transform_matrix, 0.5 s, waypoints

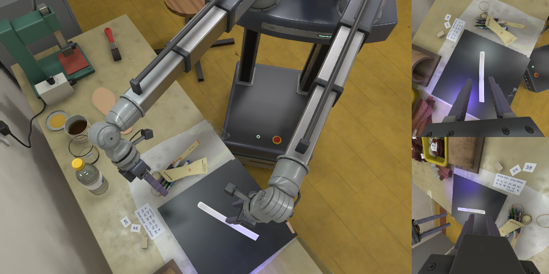R 768 -343 173, 19 52 -83, -45 -70 -55, 28. L 787 -129 149, -8 -34 -94, -97 23 0, 38. Camera 1017 -154 1077, -43 -10 -90, -20 98 -1
right matrix: 0.870 -0.453 0.194 0.768 -0.483 -0.705 0.519 -0.343 -0.098 -0.546 -0.832 0.173; gripper: 0.028
left matrix: -0.215 -0.973 -0.081 0.787 -0.913 0.229 -0.339 -0.129 0.348 0.001 -0.937 0.149; gripper: 0.038

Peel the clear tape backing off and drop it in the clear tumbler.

right matrix: 0.870 -0.455 0.192 0.768 -0.484 -0.709 0.512 -0.343 -0.097 -0.539 -0.837 0.179
left matrix: -0.216 -0.973 -0.079 0.787 -0.915 0.229 -0.333 -0.130 0.342 0.000 -0.940 0.155
